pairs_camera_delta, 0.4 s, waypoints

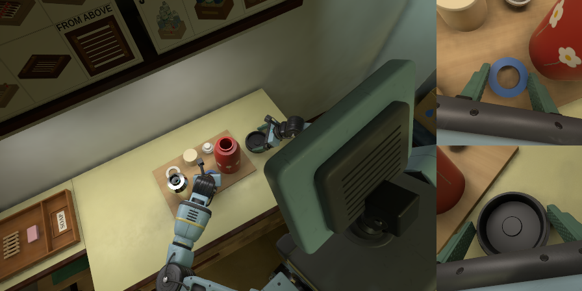R 186 -29 1157, -60 22 77, 26 -86 44, 110. L -35 133 1093, 8 -9 99, 99 -6 -9, 57. Base. Camera 1853, -10 -47 -87

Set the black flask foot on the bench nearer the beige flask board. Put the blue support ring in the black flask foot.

R: position x=+0 y=-6 z=-10 rotation rx=+0.0 ry=+0.2 rz=+0.4 | L: position x=+67 y=+17 z=-42 rotation rx=+0.3 ry=+0.8 rz=+1.6 grip=-10
